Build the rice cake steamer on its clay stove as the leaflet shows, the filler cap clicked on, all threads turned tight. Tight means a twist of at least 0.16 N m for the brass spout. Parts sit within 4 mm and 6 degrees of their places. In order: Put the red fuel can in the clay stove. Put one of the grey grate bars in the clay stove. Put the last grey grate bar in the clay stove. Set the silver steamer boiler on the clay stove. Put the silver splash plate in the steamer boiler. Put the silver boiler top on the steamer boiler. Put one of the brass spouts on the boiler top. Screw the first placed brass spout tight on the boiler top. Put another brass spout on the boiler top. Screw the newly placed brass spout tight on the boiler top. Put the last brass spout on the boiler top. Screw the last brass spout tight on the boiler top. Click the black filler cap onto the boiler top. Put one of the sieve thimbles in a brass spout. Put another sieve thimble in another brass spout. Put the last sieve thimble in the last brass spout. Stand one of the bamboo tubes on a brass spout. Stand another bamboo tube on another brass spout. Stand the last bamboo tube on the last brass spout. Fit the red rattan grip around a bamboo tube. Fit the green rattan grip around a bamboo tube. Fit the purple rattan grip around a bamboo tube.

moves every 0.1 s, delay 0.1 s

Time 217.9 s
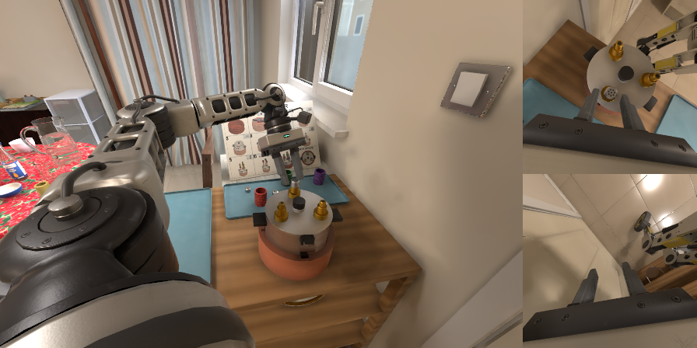C533 R595577164500600500403500524044e547530111 L521577362528585455415499447038e446535347 E555533

hold
hold
L500496500501500501500
L500484501502500502500
L499483508505500503500
L494503526512499507500
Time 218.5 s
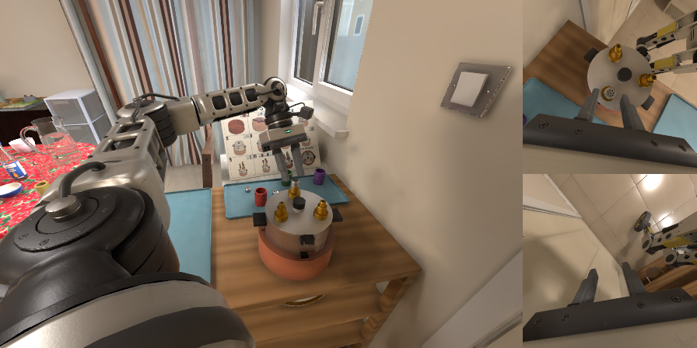C533 R595577164500600500403500524044e547530111 L521573362526586457415499447038e447534347 E555533

L490525542516500510500
L489536549514500510500
L490540551513500508500
L489541552513500508500
L489542550514500509500
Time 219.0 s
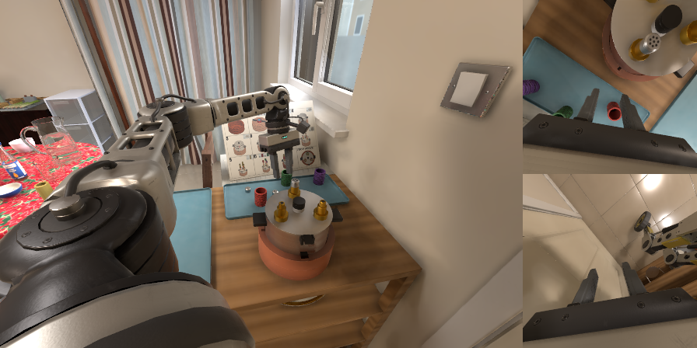C533 R595577164500600500403500524044e547530111 L516590388511598482416499446038e457536349 E555533

L490544546515500509500
L491542538514500508500
L494534523509500505500
L498524511
L499512504
